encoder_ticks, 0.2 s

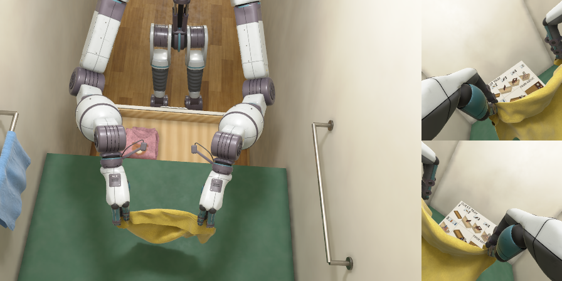R joints 49 21 -20 92 16 -65 18, 884 -205 1147, 42 3 -90, 90 5 43, 0, tips 16 45 153, 30 58 153, 6 66 156. L joints 54 13 -29 86 16 -63 18, 902 50 1147, 42 -10 -90, -88 20 -43, 0, tips 22 -47 153, 32 -64 156, 5 -60 154. Torso joints 569. Base. Camera 1246 -87 2385, -45 13 -88, 6 99 11
2604,2289,1822,3099,2232,1303,2256,0,16,45,153,30,58,153,6,66,156,2666,2198,1724,3029,2232,1335,2256,0,22,-47,153,32,-64,156,5,-60,154,569,0,0,2048

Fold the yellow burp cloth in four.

2593,2288,1822,3097,2228,1315,2257,0,24,75,142,28,44,147,7,55,150,2655,2199,1723,3030,2230,1340,2257,1,24,-74,143,29,-44,146,6,-53,150,569,0,0,2048
